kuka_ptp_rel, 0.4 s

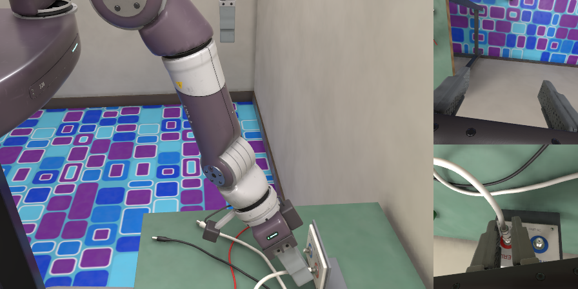R joints 2 52 47 64 33 -19 -47, 565 -250 861, 52 -20 -83, -8 96 -28, 19. L joints -3 24 8 106 0 42 3, 447 171 1119, 0 0 -100, 0 100 0, 94. Torso joints 837. Base. Camera 450 -712 1410, -3 83 -55, 100 2 -1

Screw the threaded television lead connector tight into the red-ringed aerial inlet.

R: PTP_REL {A1 -14.67, A2 21.15, A3 -15.37, A4 -2.15, A5 34.34, A6 -34.81, A7 -35.43}
L: PTP_REL {A1 -0.07, A2 -0.05, A3 0.01, A4 0.05, A5 -0.03, A6 -0.01, A7 0.10}
